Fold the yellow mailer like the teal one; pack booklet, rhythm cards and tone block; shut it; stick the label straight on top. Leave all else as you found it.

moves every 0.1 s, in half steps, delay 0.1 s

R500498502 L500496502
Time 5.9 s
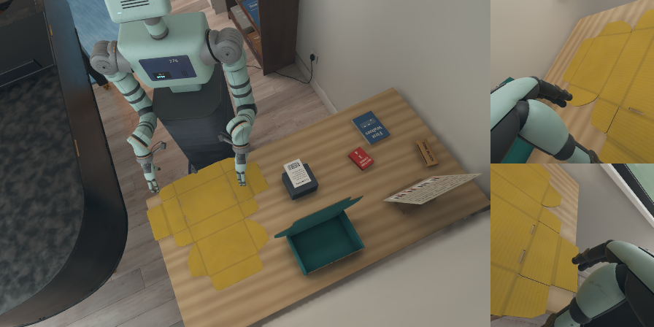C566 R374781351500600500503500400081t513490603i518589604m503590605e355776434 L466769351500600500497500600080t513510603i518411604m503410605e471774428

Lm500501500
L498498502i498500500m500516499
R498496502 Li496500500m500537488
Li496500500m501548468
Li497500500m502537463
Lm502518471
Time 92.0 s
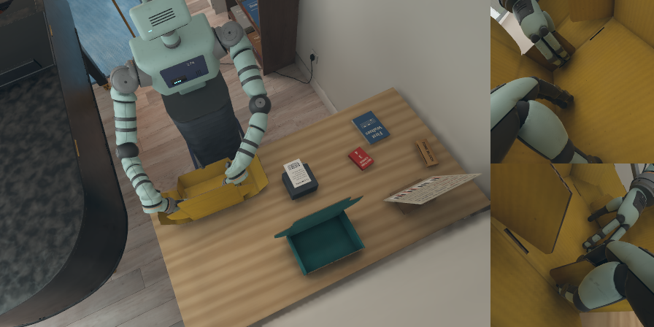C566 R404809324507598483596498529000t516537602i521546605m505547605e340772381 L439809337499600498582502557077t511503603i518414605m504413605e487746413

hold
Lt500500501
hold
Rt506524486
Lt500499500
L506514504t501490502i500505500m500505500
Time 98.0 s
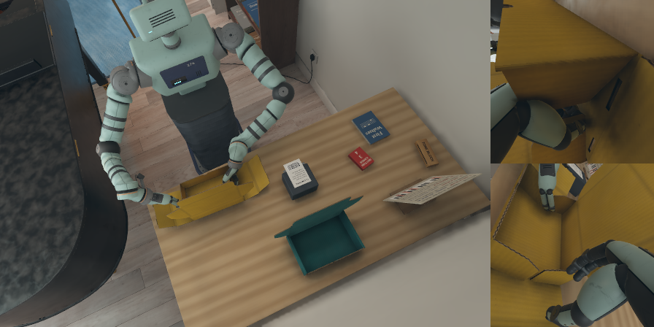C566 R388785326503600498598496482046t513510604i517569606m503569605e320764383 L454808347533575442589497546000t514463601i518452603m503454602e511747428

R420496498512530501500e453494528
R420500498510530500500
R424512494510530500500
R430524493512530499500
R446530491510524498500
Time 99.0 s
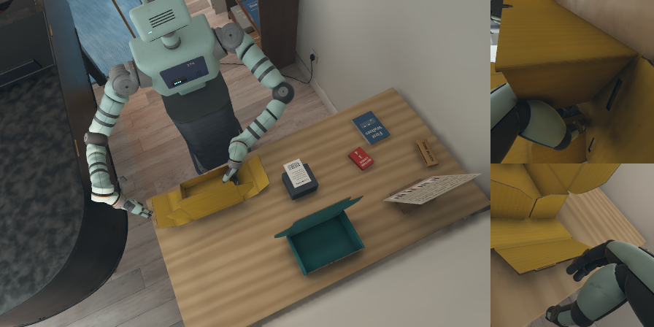C566 R358799324511598516576503435046t513510604i517569606m503569605e305766396 L454808347533575442589497546000t514463601i518452603m503454602e511747428

R555540525508518494500
R584512534502504498500t500498500i500502500m500502500
R583480530494486498500
R563456521490472498500t500498500i501502499m500502500
R551452514488466495500t500498500i501502499m500502500
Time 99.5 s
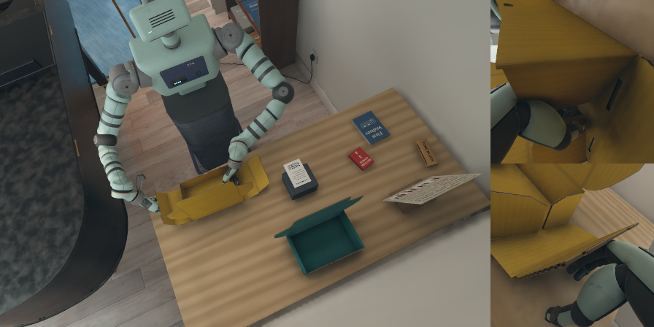C566 R374806330518596520570502429049t513509604i517570606m503570605e311773398 L454808347533575442589497546000t514463601i518452604m503454602e511747428

R546456510488464493500t500498500i501503499m500502500e523496477
R544468510490464494500t500497500i501504500m500503500 Li499513494
R544476508488466495500t500498500m500501500
R534458504488466495500t500497500i501505500m500503500
R520436499488464495500t500499500i500504500m500501500
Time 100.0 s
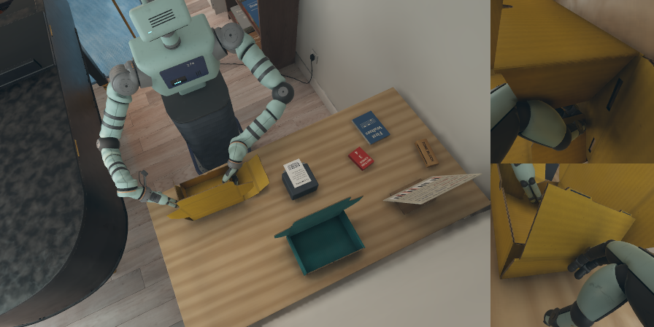C566 R387796333516598515589492456055t513506604i518573605m503573605e316772392 L454808347533574442589497546000t514463601i518453603m503454602e510747428

R520426497488464495500t500497500i500506500m500503500
R532430500490466494500i500506500
R550468506490466494500m500502500
R562514509488466495500e559518485
R554540505486468493500t500499500
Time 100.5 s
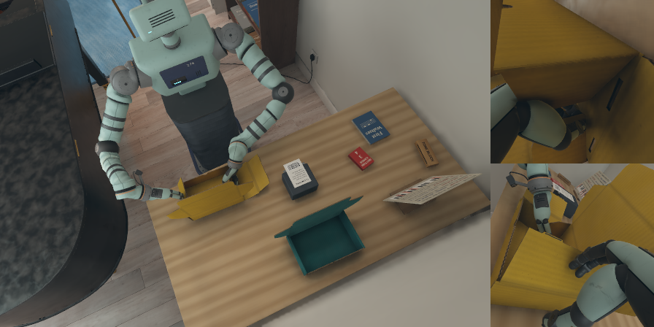C566 R395781333517598510598484489062t513503604i518579605m503576605e322765382 L454808346533574442588497546000t515463601i518453603m503454602e510748428

R538552500484468489500t500503500i500499500m500498500
R528558497483468487500t500509500i500492500m500492500 L502506502
R522560495483470487500t500512500i500487500m500488500 L502502502
R512550495480478493500t500512500i500488500m500488501 L502498500
R502536494480486497500t500507500i500488500m500498501 L500494500
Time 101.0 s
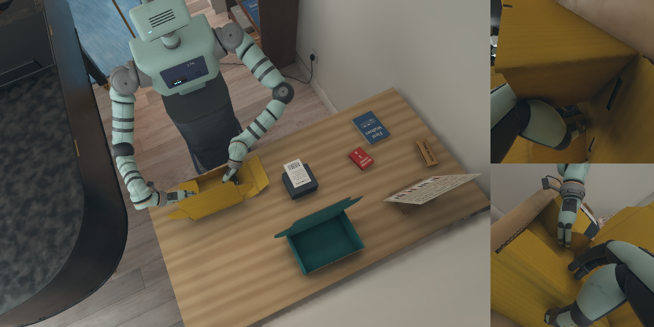C566 R406795332525597502594475522049t513509604i518572605m503570605e335772383 L454808347533574442588497547000t515463601i519452603m503454602e511747428

R494526494480490499500t500499500i500488500m500504500 L500494502
R490522496480492499500
R486518495480492499500t501509499i500496499m500494499
R482512495480492499500t502522496i499491497m500488498
R482508495488494499500t503531492i499486495m500485497
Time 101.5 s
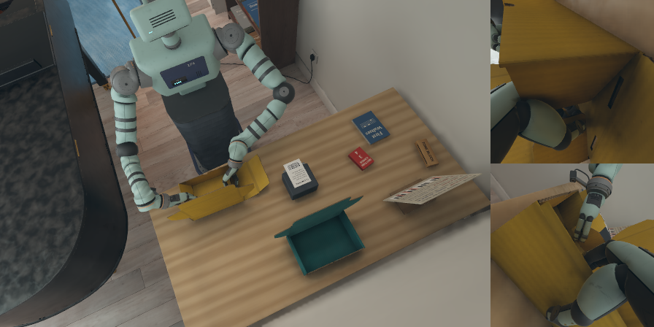C566 R405803330528595487590479537040t513511605i518559605m503568605e336776386 L454808347533574441588497547000t515463601i519452603m503454602e511748429

R482504495496498500500
R492502500t502521493i500480494m500489498 L500498500
R504504504t501517494i500479494m501489498
Rt502517493i499479493m501488497
R504502504t502520492m501491498 Lt500484492i498512495
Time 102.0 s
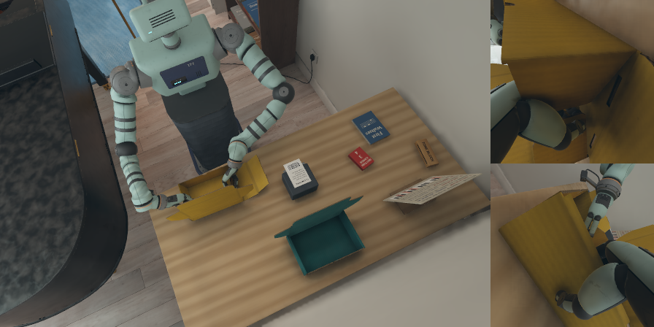C566 R402805329529594482589480540012t513529602i519553604m503553604e335777388 L454808346533574441588497546000t515463601i519452603m503454603e511747428

Lt499490496i498508497m501500500
R504500504
hold
R502500502 Lm500502499
hold
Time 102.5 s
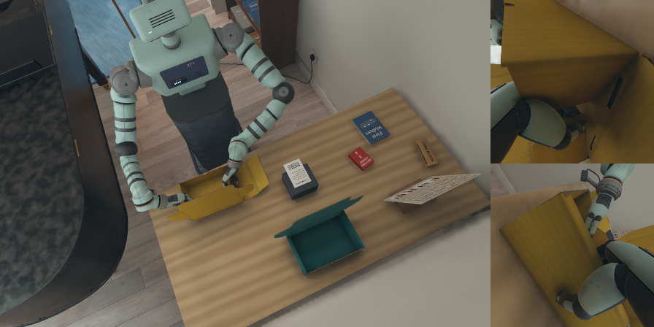C566 R402805329529594482589481540009t513529602i517551604m504551604e335777388 L454808346533574441589497546000t514463601i517452604m504453603e511747428

hold
hold
Rt504520492i500485494m500493497
L504498500
hold
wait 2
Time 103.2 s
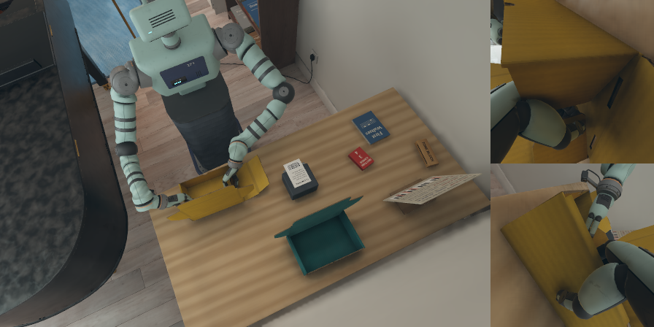C566 R402805329529594482589480540008t513530602i517551604m504551604e335777388 L454808346533574441589497546000t514463601i517452604m504453603e511747428

hold
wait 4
R496506500t502511496i500490497m500495498
R490510498t500502500i500498500m500499500
R492510498t500498500i500501500m500501500
R496508500t500497502i500499500m500499500 Lt500488495i500510496m500504499
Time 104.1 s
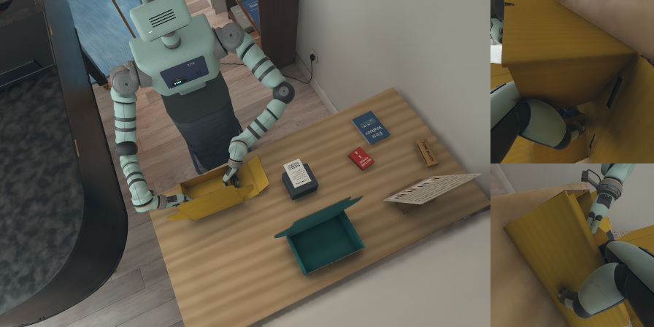C566 R401806329529594482589480540008t513532602i517553605m504553605e335777388 L454808346533574441588497547000t514463601i517452604m504453603e511747428

R502500502t501510498i500490497m500495498 Lt500487494i500511496
R508494506t503521492i500483494m500491497 Lt501484492i499513495m500505498
R508494506t503525488i500481492m500490496 Lt501482490i499515494m500506497
Rt503525488 Lt501480489i499515493
Rt503525488m500493497 Li500516493m500506497
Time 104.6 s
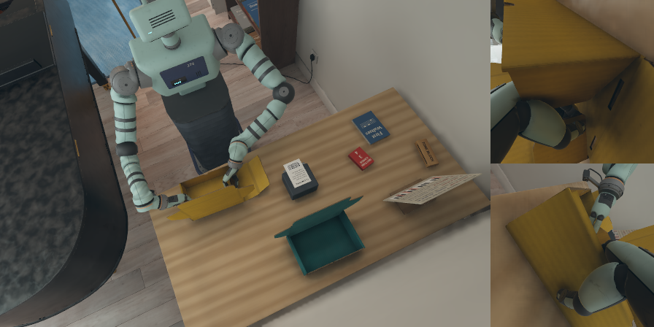C566 R402806329529594482589480540004t513532603i519549604m504549604e335777388 L454808346533574441589497546000t514463602i518452604m503454603e511747428

Ri497486494
Rt503524488
Rt502522490i497487495m500494498 Lt501478489i494514494m501505498
Rt502519491i499489495m500495498
Rt502517492i499490496m500496498 Lt500477488
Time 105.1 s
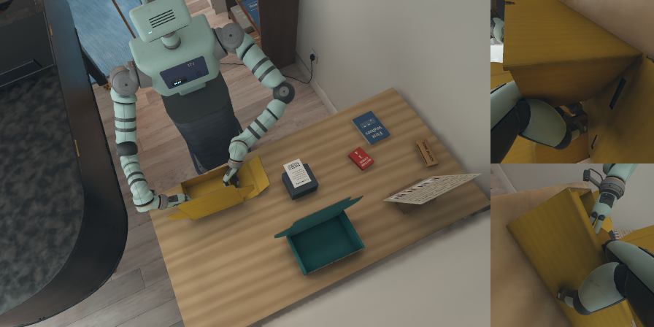C566 R402806329528594482590481540004t513533603i518549604m503549604e335777388 L454807346533573441588497547000t515464602i520453604m503455603e511747429

Rt502515493i499491496 Lt501479488i499516492
Rt502514494i499492497m501497498
R502498502t502513495i500493497m501497499 Lt501484492i502513494m500505497
R502508502 Lt500495498i503505499m500502499
R504518504 Lt500501500i501499500m500499500
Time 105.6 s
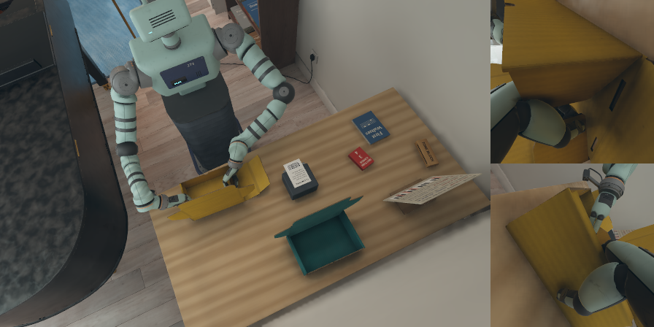C566 R402807329529594482589480540005t513532603i518549604m504550604e335777388 L454807346533574441589497546000t514462602i516452604m504454604e511747428

R504530504 Lt500501500i499498500
R504538504 Lt500501500i499498500m500498500
R504538504t502512496i499493498 Lt500501500i500498500m500497500
R504536502 Lt500501500i500498500
R500500496500500500500 Lt500501499
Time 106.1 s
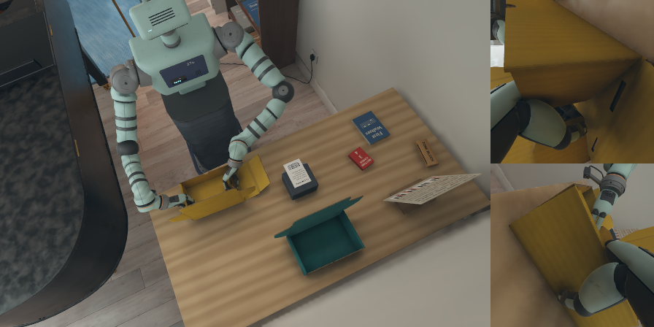C566 R402808329529594483590480539005t511531603i518548604m504549604e336777388 L454807347533574441589497546002t514465603i516449605m504451604e511747428

Lt500501499i500501500
R502502498 Li500501500
Lt500501500m500501500
hold
R500500502
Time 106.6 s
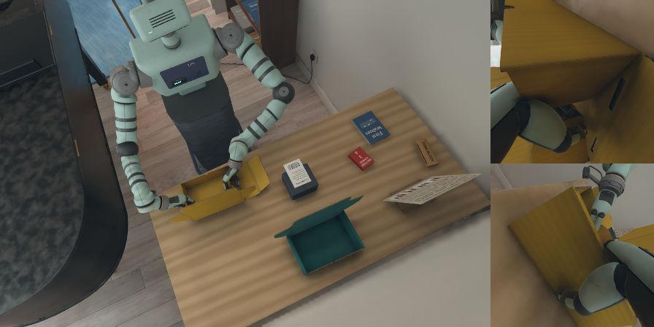C566 R403808329528594483590480539005t512532603i517549604m504550605e336777388 L454808346533574441589497546004t514467602i516449605m504450604e511747428

R500498502
L500494502t500504501i500497500m500496500
R500502504498498498500 L500484502t500512502i501493500m500492501
R502508506498496498500 L500468502500498502500i501496500m500495501
R502508506 L502448506508490510500t499517502i501492501m500492501
L504434508513480517500t499516501i501489501m500488501
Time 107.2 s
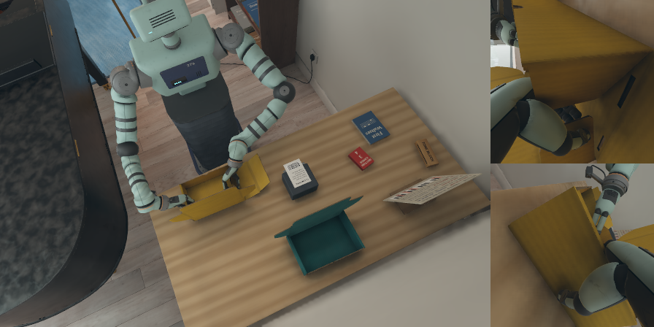C566 R403808329529594483589479540005t511532603i517549604m504550605e336777388 L454804346533574441588498547018t514475604i516445605m504445605e512745428

L504428508515474521500t499512500i501488500m500487500
L506428510517474523500t500506500m500491500
Ri500492497m500496498 L515440517517476523500
L527456523517476523500i500498500
L543472532517474521500
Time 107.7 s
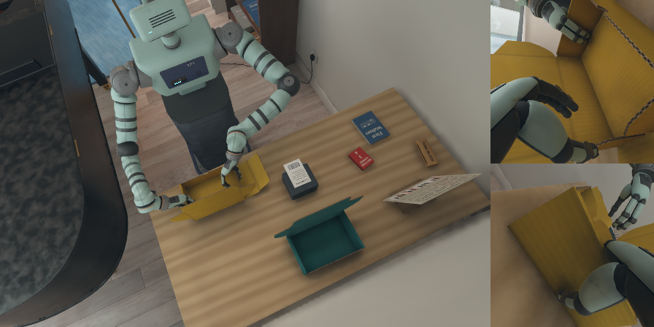C566 R403808329529594483589480541005t511532603i517549604m504550605e336777388 L456787350528587460576506565045t513490604i518432605m504432605e516734429

L552486539517474521500e536476540
L558492541517474523500
L560492541517474523500
L558494541517476523500
L558494541517476521500
